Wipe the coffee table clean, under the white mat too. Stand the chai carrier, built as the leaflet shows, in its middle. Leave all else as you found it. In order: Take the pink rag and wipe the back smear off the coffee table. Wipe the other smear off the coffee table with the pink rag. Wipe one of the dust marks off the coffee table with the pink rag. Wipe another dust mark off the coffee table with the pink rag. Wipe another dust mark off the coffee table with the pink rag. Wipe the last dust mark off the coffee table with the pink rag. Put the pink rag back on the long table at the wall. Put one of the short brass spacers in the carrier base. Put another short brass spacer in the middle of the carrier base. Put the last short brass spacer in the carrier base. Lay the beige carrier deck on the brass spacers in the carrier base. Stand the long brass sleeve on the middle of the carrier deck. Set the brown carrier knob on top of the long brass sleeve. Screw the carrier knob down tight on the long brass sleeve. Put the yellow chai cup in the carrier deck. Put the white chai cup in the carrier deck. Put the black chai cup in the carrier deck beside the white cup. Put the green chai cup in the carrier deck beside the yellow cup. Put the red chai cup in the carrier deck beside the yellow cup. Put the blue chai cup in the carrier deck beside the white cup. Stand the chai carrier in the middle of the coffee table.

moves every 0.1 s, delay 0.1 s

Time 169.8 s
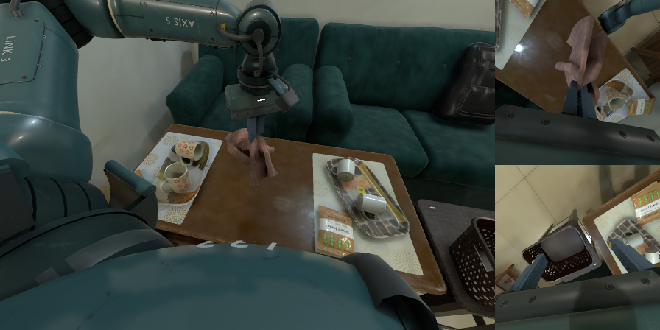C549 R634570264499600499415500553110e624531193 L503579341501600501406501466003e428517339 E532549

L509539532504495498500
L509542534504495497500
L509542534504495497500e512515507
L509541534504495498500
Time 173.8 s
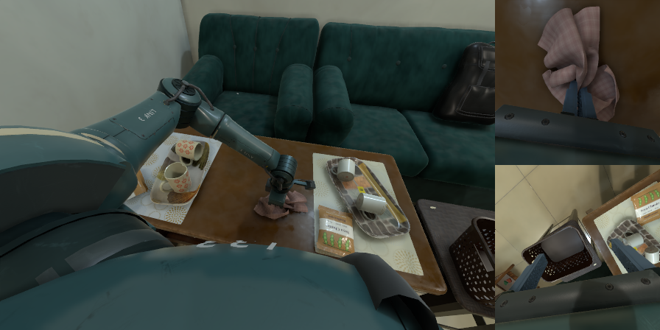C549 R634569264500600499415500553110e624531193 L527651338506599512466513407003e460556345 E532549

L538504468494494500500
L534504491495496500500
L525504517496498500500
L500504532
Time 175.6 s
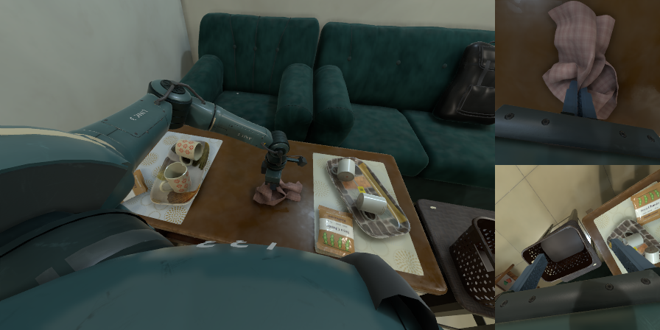C549 R634569264499600499415500553110e624531193 L519645356506600500474502403003e451554346 E532549

L473454508499497499500
L474453506499497499500
L475453506499497499500
L474453506499496500500
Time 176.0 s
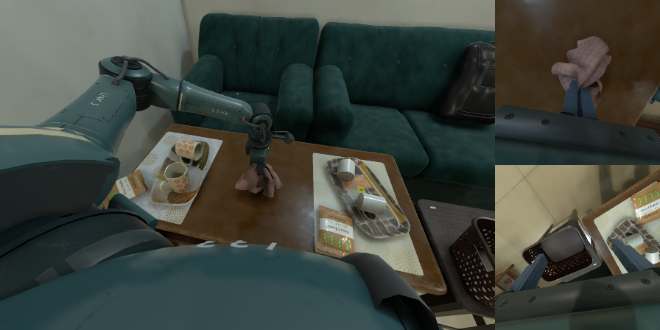C549 R634570264499600499415500553110e624531193 L507624360508600499478501402003e434543345 E532549

L473454506499496500500
L472456506499497499500
L468460507499496499500
L463465508499496499500
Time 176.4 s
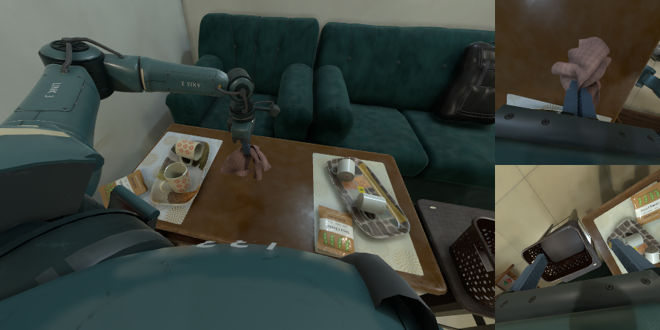C549 R634570264499600499415500553110e624531193 L496607362510600499483501401003e422538341 E532549

L457471510500497498500e463494479
L453479510500498499500e464498477
L451487511499498499500e467503476
L449493512499498498500e469505474
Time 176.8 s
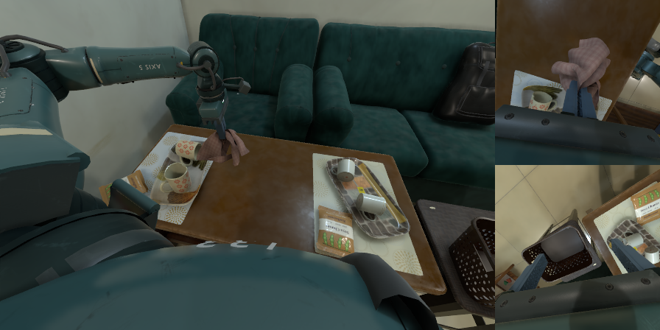C549 R634570264499600499415500553110e624531193 L477595366512599499488501401003e406536332 E532549

L448498512
L448500511499499499500
L448500511499499499500
L448500512500498499500
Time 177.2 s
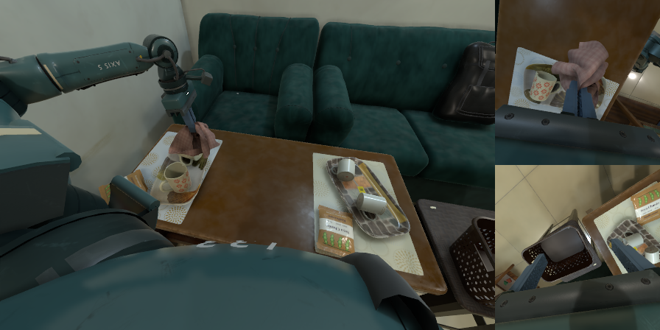C549 R634569264499600499415500553110e624531193 L450594372515599498490500401003e391539318 E532549

L449500512500498499500
L449500512500498498500
L448500511
L449500511500499499500
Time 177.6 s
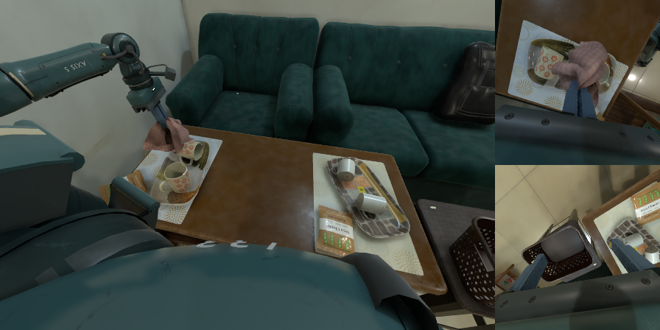C549 R634569264499600499415500553110e624531193 L430594377518598498492500400003e386541312 E532549

L448503512499499499500
L450507511499498498500
L455518510500498497500
L463529509500499497500
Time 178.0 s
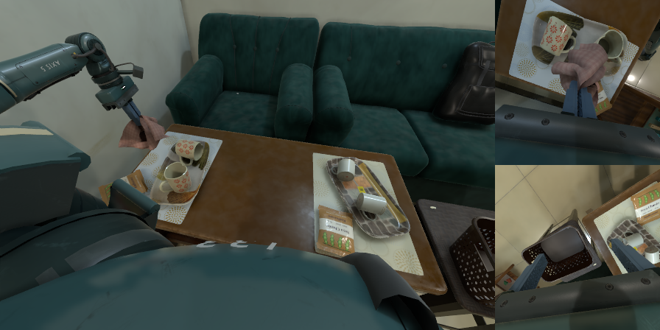C549 R634569264499600499415500553110e624531193 L407596382521598498494499400003e385542309 E532549

L479533506500499497500
L492530502500499497500
L499518500500500498500
hold
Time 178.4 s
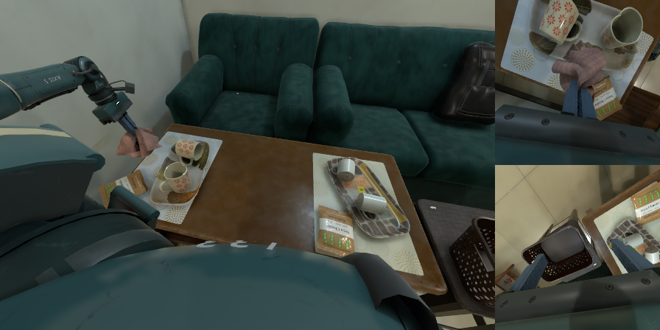C549 R634569264499600499415500553110e624531193 L399609384525597497495499400003e386542311 E532549

hold
L500500500
hold
hold
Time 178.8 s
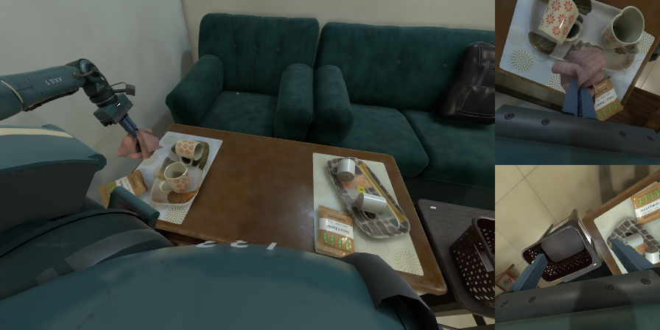C549 R634569264499600499415500553110e624531193 L399610384526597498495499400003e386542311 E532549

hold
hold
hold
hold
